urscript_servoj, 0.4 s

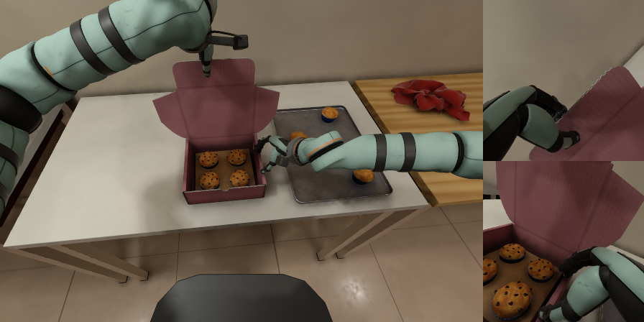R joints 67 57 -83 116 39 -43 112, 459 -55 90, -4 50 -87, 98 19 6, 56, tips 13 5 104, 20 73 106, 5 73 105. L joints 83 41 -53 102 84 -119 113, 558 75 304, 17 2 -98, -98 -10 -18, 17, tips 13 -25 104, 18 -54 105, 3 -54 105. Torso joints 302. Base. Head 0 50. Camera 106 -1 571, 59 0 -81, 0 -100 0
servoj([1.1721, 0.9910, -1.4517, 2.0277, 0.6829, -0.7576, 1.9627]) # right
rq_move(78) # right
set_thumb([0.013, 0.005, 0.104]) # right
set_index([0.020, 0.073, 0.106]) # right
set_middle([0.005, 0.073, 0.105]) # right
servoj([1.4493, 0.7089, -0.9256, 1.7742, 1.4615, -2.0786, 1.9713]) # left
rq_move(202) # left
set_thumb([0.013, -0.025, 0.104]) # left
set_index([0.018, -0.054, 0.105]) # left
set_middle([0.003, -0.054, 0.105]) # left
set_torso([0.302])
set_base([0.000, 0.000, 0.0000])
set_head([-0.0011, 0.8729])

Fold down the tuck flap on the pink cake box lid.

servoj([1.1687, 0.9877, -1.4524, 2.0222, 0.6789, -0.7563, 1.9626]) # right
rq_move(80) # right
set_thumb([0.012, 0.006, 0.104]) # right
set_middle([0.005, 0.074, 0.105]) # right
servoj([1.4217, 0.7027, -0.9377, 1.7800, 1.4219, -2.0556, 1.9691]) # left
rq_move(245) # left
set_thumb([0.013, -0.031, 0.104]) # left
set_index([0.018, -0.047, 0.105]) # left
set_middle([0.003, -0.045, 0.105]) # left
set_base([0.000, 0.000, 0.0001])
